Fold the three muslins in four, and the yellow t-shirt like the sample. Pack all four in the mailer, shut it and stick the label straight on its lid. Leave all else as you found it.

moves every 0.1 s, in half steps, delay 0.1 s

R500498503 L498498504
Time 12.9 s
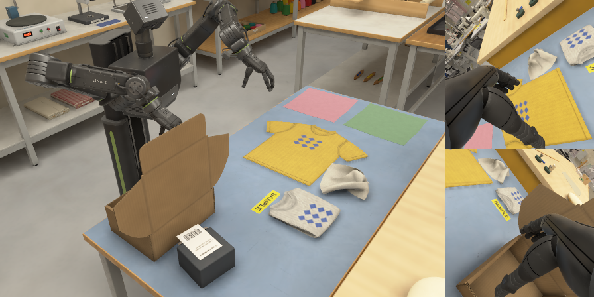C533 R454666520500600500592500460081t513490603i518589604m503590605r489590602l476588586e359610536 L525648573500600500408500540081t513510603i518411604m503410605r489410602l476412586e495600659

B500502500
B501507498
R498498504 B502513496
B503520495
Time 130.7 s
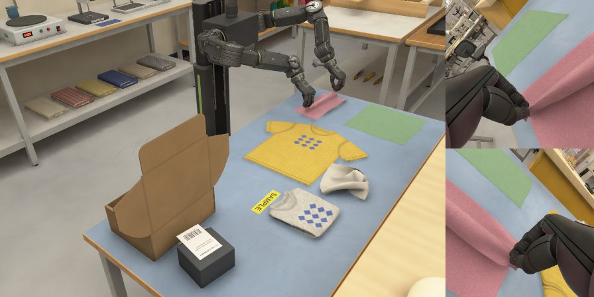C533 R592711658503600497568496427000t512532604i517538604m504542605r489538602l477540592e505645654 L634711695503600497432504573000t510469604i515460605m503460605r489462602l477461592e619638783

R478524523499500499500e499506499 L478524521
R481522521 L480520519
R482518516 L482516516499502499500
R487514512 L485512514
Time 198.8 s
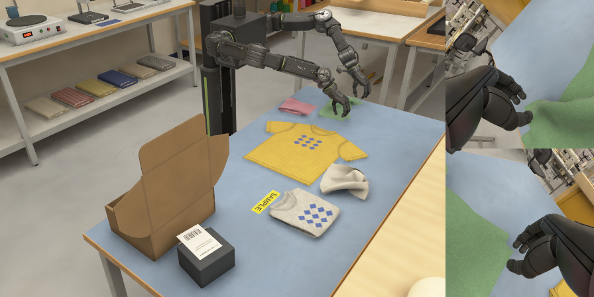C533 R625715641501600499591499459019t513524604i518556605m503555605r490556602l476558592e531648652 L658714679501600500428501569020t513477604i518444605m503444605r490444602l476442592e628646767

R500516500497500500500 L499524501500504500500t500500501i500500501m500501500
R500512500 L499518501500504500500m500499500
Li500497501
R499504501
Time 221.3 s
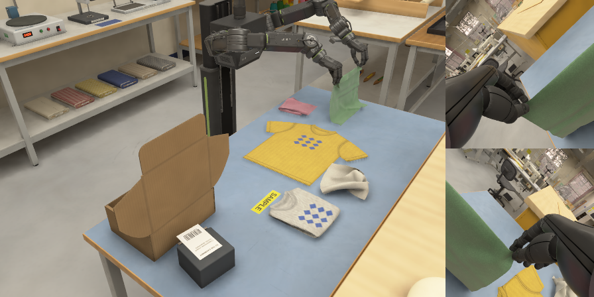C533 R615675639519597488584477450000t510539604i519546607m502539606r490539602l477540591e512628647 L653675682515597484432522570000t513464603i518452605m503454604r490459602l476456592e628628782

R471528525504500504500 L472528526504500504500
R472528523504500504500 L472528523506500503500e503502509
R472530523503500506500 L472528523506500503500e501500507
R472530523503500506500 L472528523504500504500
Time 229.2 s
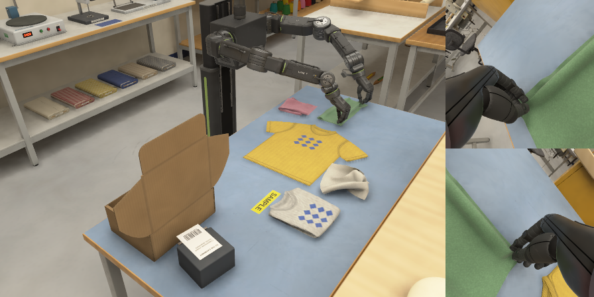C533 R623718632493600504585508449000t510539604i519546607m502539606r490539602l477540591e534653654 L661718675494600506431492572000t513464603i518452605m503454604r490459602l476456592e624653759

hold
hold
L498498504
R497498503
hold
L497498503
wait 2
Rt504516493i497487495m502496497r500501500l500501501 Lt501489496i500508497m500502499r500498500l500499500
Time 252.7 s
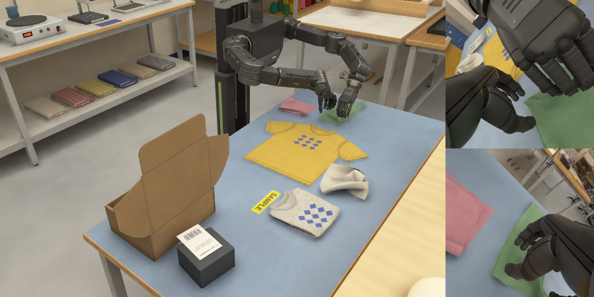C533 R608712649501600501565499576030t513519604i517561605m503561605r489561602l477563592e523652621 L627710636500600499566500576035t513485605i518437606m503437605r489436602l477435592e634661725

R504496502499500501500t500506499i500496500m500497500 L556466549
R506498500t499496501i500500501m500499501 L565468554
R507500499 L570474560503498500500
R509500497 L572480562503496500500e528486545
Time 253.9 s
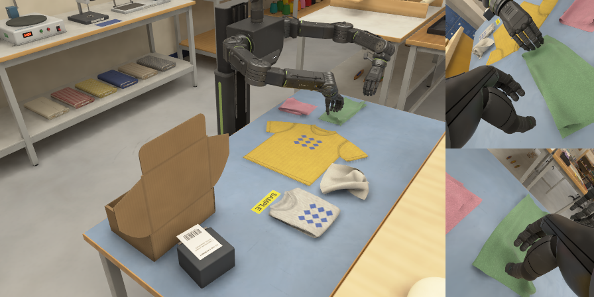C533 R616713644500600500565500576028t512519605i517559606m503560606r489560602l477562592e529654622 L664701666500600499560501580035t513485605i518437606m503437605r489436602l477435592e649657750

R510508493 L569496567501492499500
R507510493 L566498567500492500500
R506514495e514502503 L560500564500492500500
R503516497e515504505 L553500560500490500500
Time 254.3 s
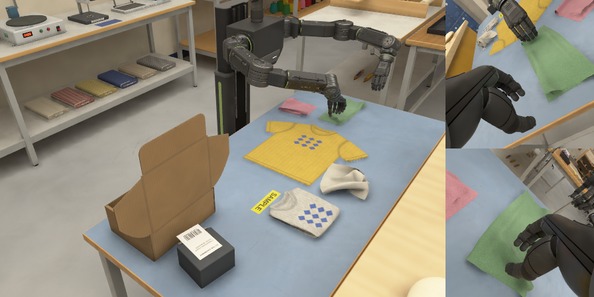C533 R618715642500600500565500576028t512519605i517559606m503560606r489560602l477562592e532655623 L677700678500600499557501582035t513485605i518437606m503437605r489436602l477435592e652656757

R501516499 L544498550501490499500
R499516499 L533496538501492499500
R499512499500500500500 L518498522
L505498511500498500500
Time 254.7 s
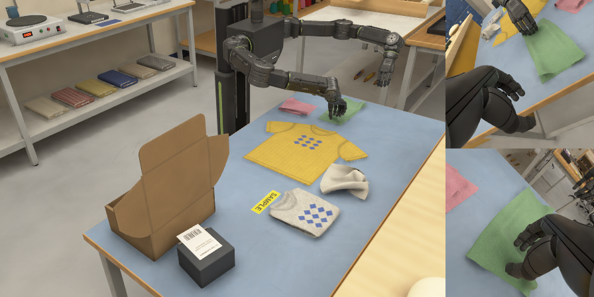C533 R618718642500600500565500576028t512519605i517559606m503560606r489560602l477562592e533656623 L685700686500600500552500585035t513485605i518437606m503437605r489436602l477435592e653657762

R499500501
hold
hold
hold
hold
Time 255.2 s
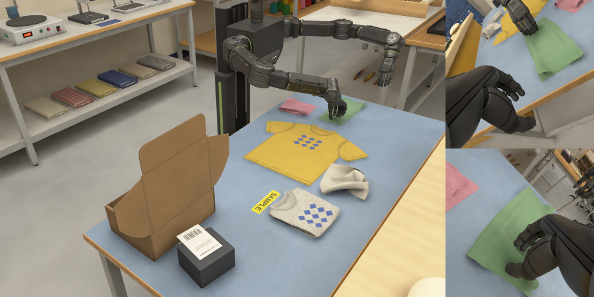C533 R618718642500600500565500576028t512519605i517559606m503560606r489560602l477562592e533656623 L685700687500600500552500586035t513485605i518437606m503437605r489436602l477435592e653657763

R497498500 L497498500
L496498498
hold
R497500500
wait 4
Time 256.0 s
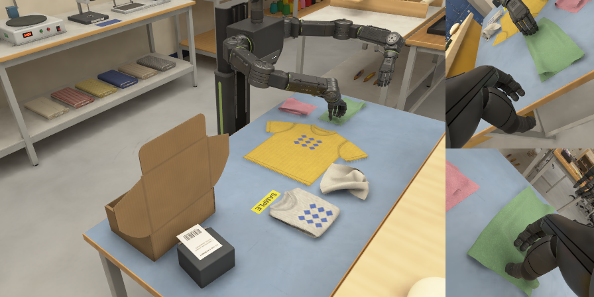C533 R618719642500600500565500576028t512519605i517559606m503560606r489560602l477562592e533656623 L685700687500600500552500586035t513485605i518437606m503437605r489436602l477435592e653657763

R499504501
R499506501
R499508501
R497508500
R497510500
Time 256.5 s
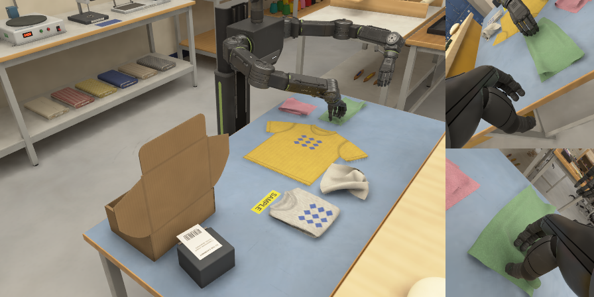C533 R618720642500600500565500576028t512519605i517559606m503560606r489560602l477562592e533657623 L685700687500600500552500586035t513485605i518437606m503437605r489436602l477435592e653657763

R497510500t501500500
hold
R497508500i501501500
hold
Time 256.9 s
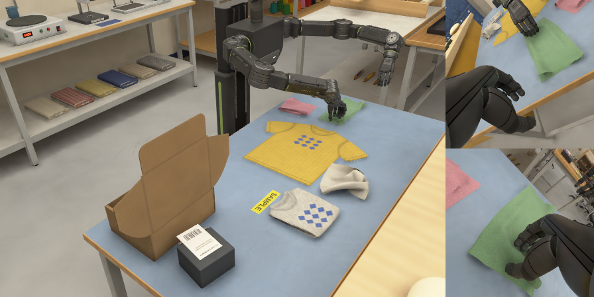C533 R618720642500600500565500576028t512519604i517559606m503559605r489560602l477562592e533657623 L685700687500600500552500586035t513485605i518437606m503437605r489436602l477435592e653657763

hold
Ri500501500m500501500
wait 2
Rt501505500i500495500m500495500r500494500l500495500
R498508504
R498506504t500505500i500495500m500495500r500494500l500495500
R501506504t500505500i500495500m500495500r500494500l500495500
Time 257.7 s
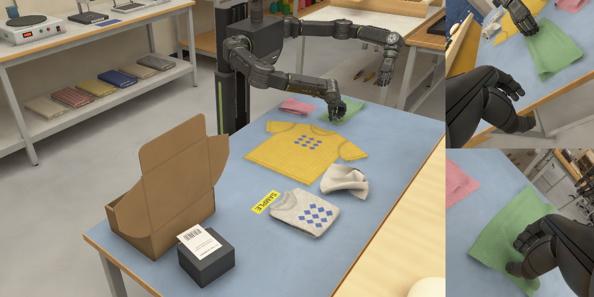C533 R618720642500600500565500576023t512521605i518556605m504556605r489555602l477557592e533657623 L685700687500600500552500586035t513485605i518437606m503437605r489436602l477435592e653657763

Rt501505500i500495500m500495500r500494500l500495500
R501508504t501506500i500494500m500495500r500494500l500495500
R501506504t500507500i500494500m500495500r500494500l500495500
R500506506t500503500i500493500m500495500r500494500l500495500
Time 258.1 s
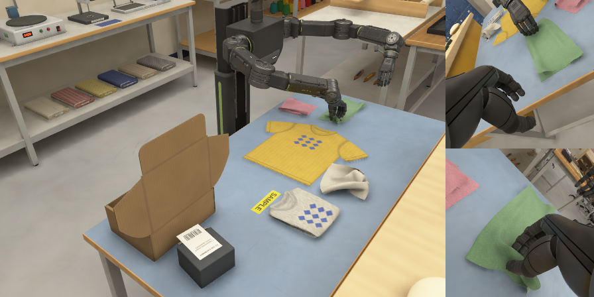C533 R619720642500600500566500576015t512523605i518551606m504550605r489548603l476551592e534657624 L685700687500600500552500586035t513485605i518437606m503437605r489436602l477435592e653657763

Ri500493499m500495500r500494499l500495500
R500508503i500492499m500495500r500494499l501495500
Ri500493499m500495500r500495500l501495500
R499506501t501502499i500494498m500495499l500495500
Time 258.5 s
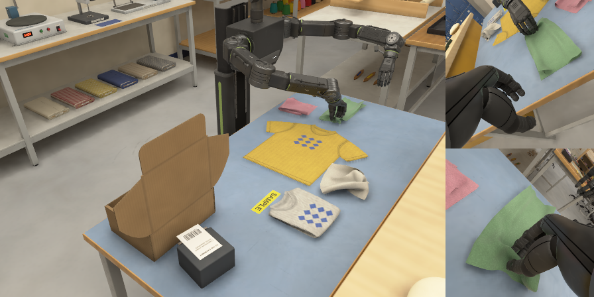C533 R619720643500600500565501576008t512523605i518544606m504544606r489540602l477545592e534657624 L685700687500600500552500586035t513485605i518437606m503437605r489436602l477435592e653657763

Rm500495499l500496500
Rt501512497i499497499m500499499l500497500
Rt502519495i499495498m500499498
Rt502522493i499493497m500498498
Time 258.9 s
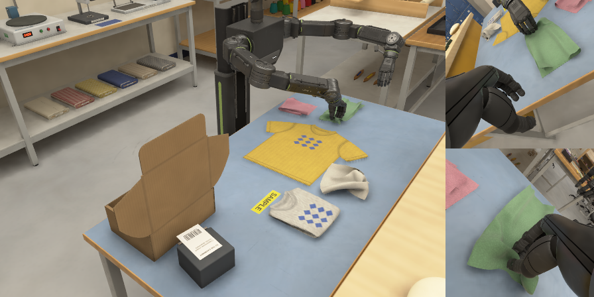C533 R619720643499600500565501576001t512526604i518540605m504540604r489538603l477540592e534657624 L685700687500600500552500586035t513485605i518437606m503437605r489436602l477435592e653657763

R497506503
hold
Ri499491496 L499500501
R499506501t502519493
hold
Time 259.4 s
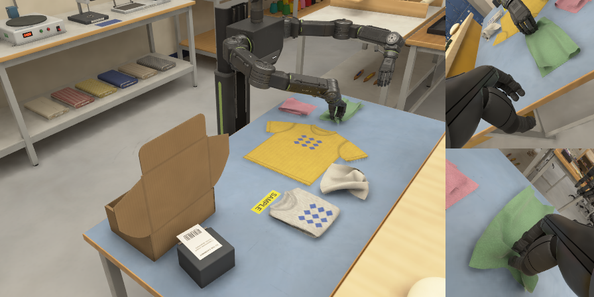C533 R619720643500600500566500576000t512529604i518540605m503540604r489538603l477540592e534657624 L685700687500600500552500586035t513485605i518437606m503437605r489436602l477435592e653657763

Rt502520493m501495498
Ri497491496
hold
Ri498490496
R499500501i499489495
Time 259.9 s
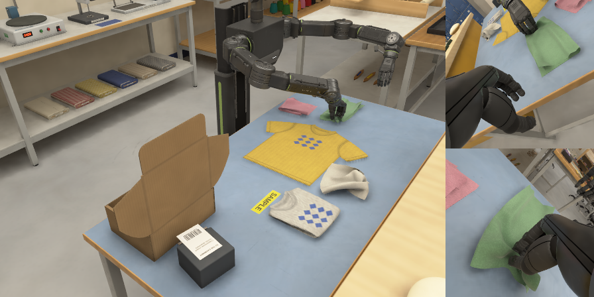C533 R619720643500600500565500576000t512529604i517541605m504540605r489538603l477540592e534658624 L685700687500600500552500586035t513485605i518437606m503437605r489436602l477435592e653657763

R500498503
R500498506i496491496
R501492507i495493497
R504484510
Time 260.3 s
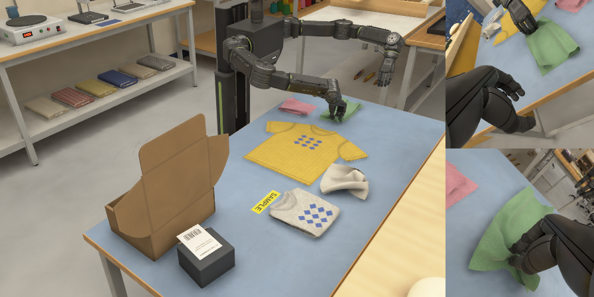C533 R619720643499600500565500576000t512529604i521538604m504540605r489538603l477540592e534657624 L685700687500600500552500586035t513485605i518437606m503437605r489436602l477435592e653657763

R505476511t503520493i497492496
R508472514i501490496
R509472516
R511472515m500493497
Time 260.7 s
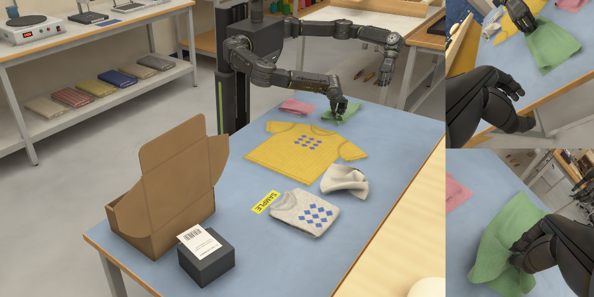C533 R621716645500600500565500576000t511531604i521539604m504541605r489538603l477540592e535656624 L685700687500600500552500586035t513485605i518437606m503437605r489436602l477435592e653657763

R511472515
R511472515
R509474516
R509476516
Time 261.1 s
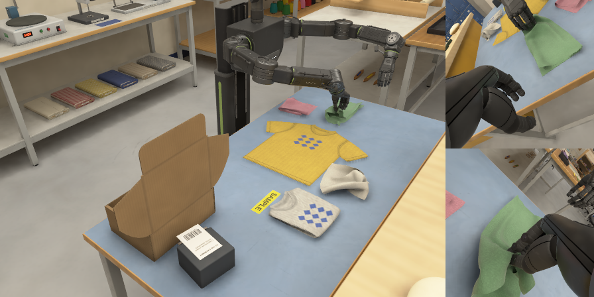C533 R623711647500600500565500576000t511531604i521538604m504541606r489538603l477540592e537654625 L685700687500600500552500586035t513485605i518437606m503437605r489436602l477435592e653657763

R508478512
R505482509
R503488506
hold
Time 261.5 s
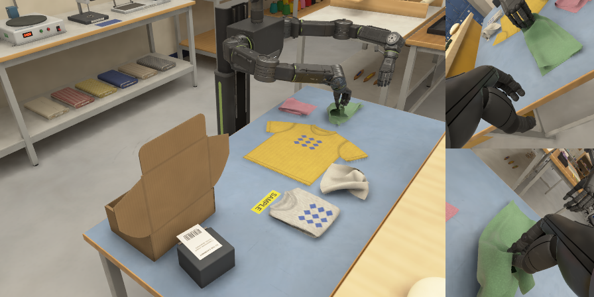C533 R625708649500600500565500576000t511531604i521538604m504541606r489538603l477540592e538652625 L685700687500600500552500586035t513485605i518437606m503437605r489436602l477435592e653657763

hold
hold
R497500500 L486500500t500496500i500505500m500504500r500503500l500504500
R496500498 L475504496500502500500i500502500m500501500r500505500l500505500
R494500497e504496502 L458508493500506500500t500490498i500505499m500502499
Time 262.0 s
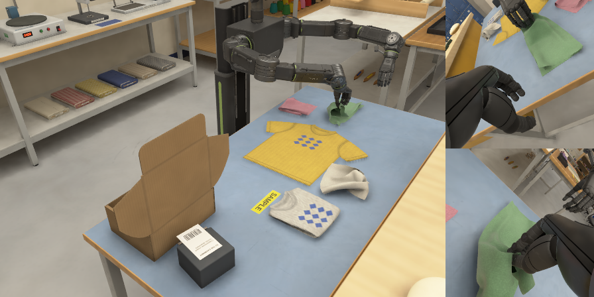C533 R625707650500600500565500576000t511531604i521538604m504541606r489538603l477540592e539652626 L685700687500600500552500586034t513484605i518438606m503438605r489437602l477436592e653657763

R494502497 L447512490500508500500t500499500i500501500m500501500
R493502496 L438514489500508500500t500495499i500504499m500502500
R492502494 L432516489501508501500t500502500i500501500
R490502493 L428518488501510501500t500498500i500502500e500506506
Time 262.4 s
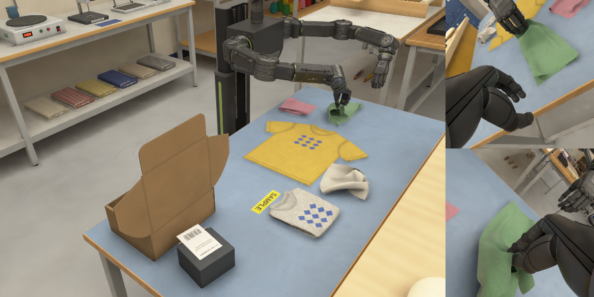C533 R624707649500600500565500576000t511531604i521538604m504541606r489538603l477540592e538651625 L678702685500600500554500584025t513478604i518441605m503440605r489441602l477439592e653658767

R490504490 L427520486501512501500t501492498i500504499m500502499e500506497
R490504490 L430524484500512500500t500499500i500501500m500501500e499510496
R488506490 L433528484499512501500t500504501i500498501e499514493
R486506488 L440530485499510501500
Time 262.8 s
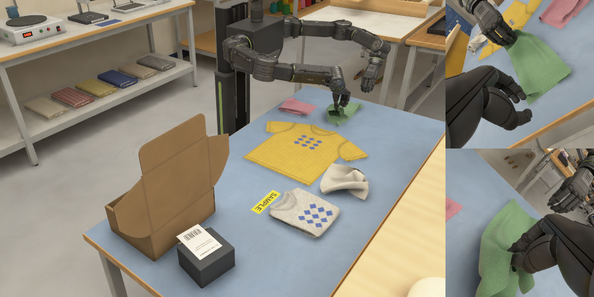C533 R623708647500600500565500576000t511531604i521538604m504541606r489538603l477540592e537651625 L664706682500600501560499580017t513473603i517445604m504442605r489441602l477440592e653659768

R485506490 L447528487499508501500i500498500
R485506490 L458528490500506500500
R486504491 L471522492500504500500
R490502495 L482514495
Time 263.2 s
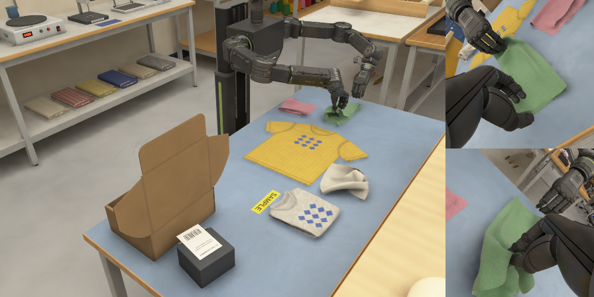C533 R621710645500600500565500576000t511531604i521538604m504541606r489538603l477540592e535652624 L654712680500600500565500576025t513479604i518442605m504442605r489441602l477440592e653662767

hold
L497502500
hold
hold
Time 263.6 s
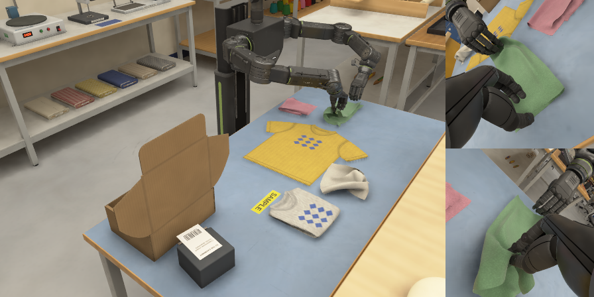C533 R620710644500600500565500576000t511531604i521538604m504541606r489538603l477540592e534652624 L652714679500600500565500576025t513479605i518442605m504442605r489441602l477440592e653663767

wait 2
L496500498
L492504497
L488510493
R497500500 L485514490
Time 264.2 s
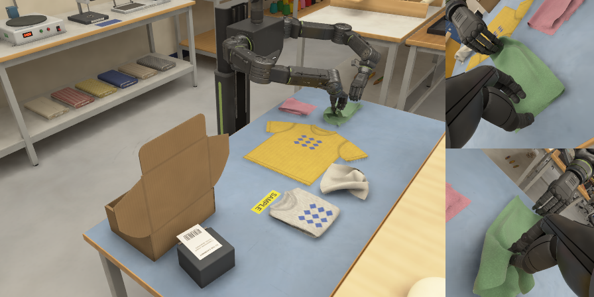C533 R620710644500600500565500576000t511531604i521538604m504541606r489538603l477540592e534652624 L652714678500600500565500576025t513479605i518442605m504442605r489441602l477440592e653663766

L483514488
L483514488
R499498501 L483512491500502500500
L488510493
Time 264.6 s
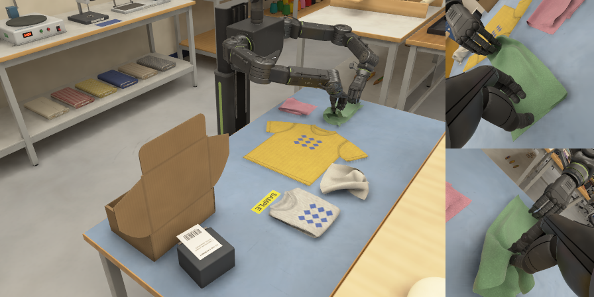C533 R620710644500600500565500576000t511531604i521538604m504541606r489538603l477540592e534652624 L649717676500600500565500576025t513479605i518442605m504442605r489441602l477440592e652664764

L492506497
hold
hold
hold
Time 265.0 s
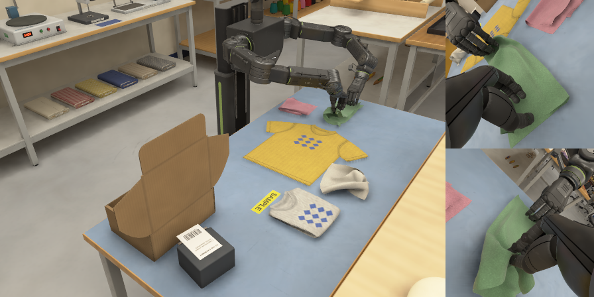C533 R620710644500600500565500576000t511531604i521538604m504541606r489538603l477540592e534652624 L648718675500600500566500575025t513479605i518442605m504442605r489441602l477440592e652665763

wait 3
L499500501
L499504501
L499506501
L497508500
L497508500
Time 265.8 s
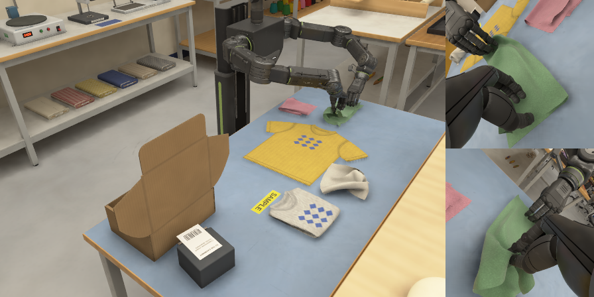C533 R620710644500600500565500576000t511531604i521538604m504541606r489538603l477540592e534652624 L648719675500600500566500575025t513479605i518442605m504442605r489441602l477440592e652666763

L499508501
L499508501
hold
hold
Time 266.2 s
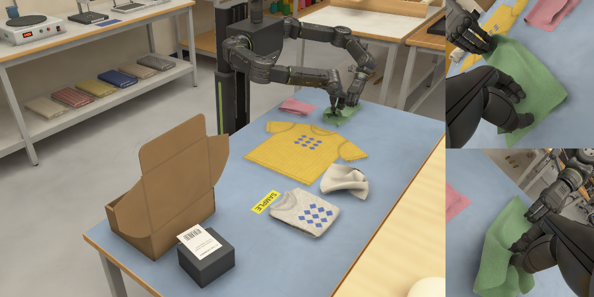C533 R619710644500600500565500576000t511531604i521538604m504541606r489538603l477540592e534652624 L648720675500600500566500575025t513480604i518442605m504442605r489441602l477440592e652666763

Lt499500500
L499506501
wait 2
Lm500501501
Lt500495500i500504500m500504500r500504500l500505500
L497506500m500505500
L496506498i500504500m500505500r500504500l500505500
Lt500495500i500504500m500505500r500504500l500505500
